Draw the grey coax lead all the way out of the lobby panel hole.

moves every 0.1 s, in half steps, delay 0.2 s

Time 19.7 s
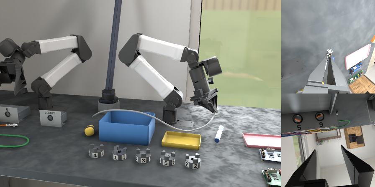C515 R366581527499546411600494496075 L576602532529594481579465450009

hold
L522508495
hold
L514502496498504493500
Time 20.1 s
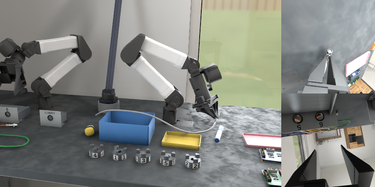C515 R366581527499546411600494496075 L579609533534591477580459456009

hold
hold
L502510497
L502516497
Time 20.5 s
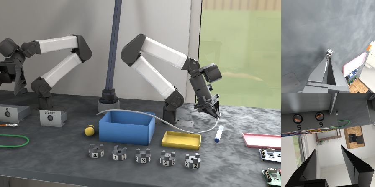C515 R366581527499546411600494496075 L581608533537590476579456457009

hold
hold
hold
hold
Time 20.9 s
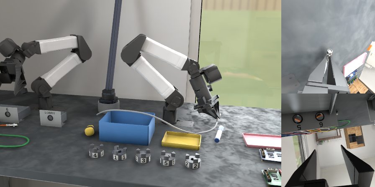C515 R366581527499546411600494496075 L581609533536590476579456457009

L502508497500506497527
hold
L501508498
hold
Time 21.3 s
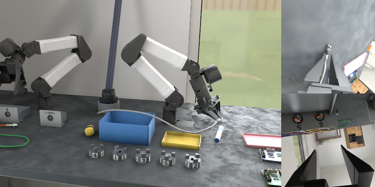C515 R366581527499546411600494496075 L581609533537590476579456457030

hold
hold
hold
hold
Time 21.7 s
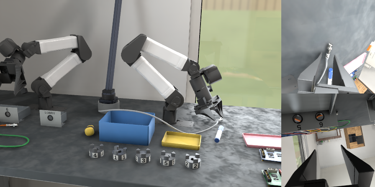C515 R366581527499546411600494496075 L581609533537589475579455457036

hold
hold
hold
hold
L493490502
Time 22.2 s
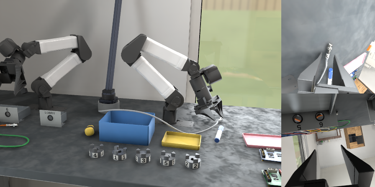C515 R366581527499546411600494496075 L581609533537589475579455457036

L489468504
L484436510
L478404511
L480374509
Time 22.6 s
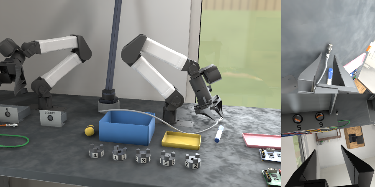C515 R366581527499546411600494496075 L581609533539589475579454459036

L482364503
L480378499
L477402497
L475436496
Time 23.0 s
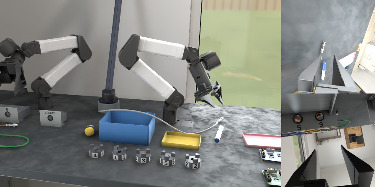C515 R366581527499546411600494496075 L581593535542588476580452465036

hold
hold
L491492493
hold
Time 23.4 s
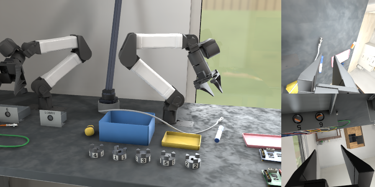C515 R366581527499546411600494496075 L579583536540588476582453466036

hold
hold
hold
hold
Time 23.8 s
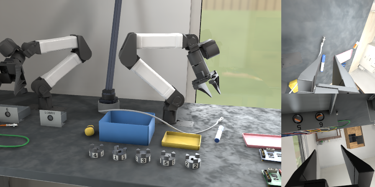C515 R366581527499546411600494496075 L577584536537590476583456466036

hold
hold
hold
hold
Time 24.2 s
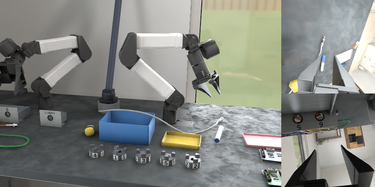C515 R366581527499546411600494496075 L577584536537590476583456466036

hold
hold
hold
hold
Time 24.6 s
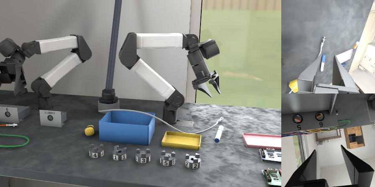C515 R366581527499546411600494496075 L577584536537590476583456466036

done
